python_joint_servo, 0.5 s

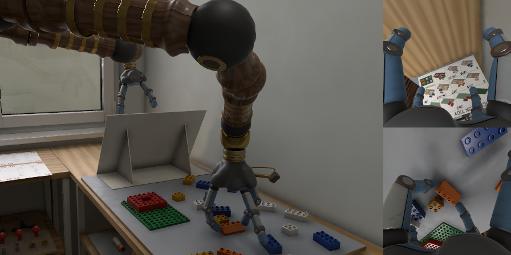R joints 53 84 -119 102 77 -64 -121, 631 -307 37, 0 0 -100, -99 10 0, 69, tips 0 -44 179, 146 0 158, 0 44 179, -146 0 158. L joints -6 81 85 78 -70 -104 132, 725 554 253, 10 -23 -97, 92 38 0, 195, tips 0 110 179, 110 0 179, 0 -110 179, -110 0 179. Torso joints 366. Base. Camera 33 -1056 469, 52 84 -18, 85 -52 2
right.servo_j([0.930, 1.461, -2.069, 1.773, 1.340, -1.112, -2.114])
right.gripper.move(0.069)
right.move_thumb(0.000, -0.044, 0.179)
right.move_index(0.146, 0.000, 0.158)
right.move_middle(0.000, 0.044, 0.179)
right.move_ring(-0.146, 0.000, 0.158)
left.servo_j([-0.096, 1.409, 1.479, 1.366, -1.217, -1.811, 2.304])
left.gripper.move(0.195)
left.move_thumb(0.000, 0.110, 0.179)
left.move_index(0.110, 0.000, 0.179)
left.move_middle(0.000, -0.110, 0.179)
left.move_ring(-0.110, 0.000, 0.179)
torso.move(0.366)
base.move(0.000, 0.000, 0.000)

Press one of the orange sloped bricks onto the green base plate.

right.servo_j([0.942, 1.484, -2.044, 1.806, 1.358, -1.136, -2.086])
right.gripper.move(0.044)
right.move_thumb(0.000, -0.025, 0.173)
right.move_index(0.142, 0.000, 0.161)
right.move_middle(0.000, 0.019, 0.169)
right.move_ring(-0.141, 0.000, 0.162)
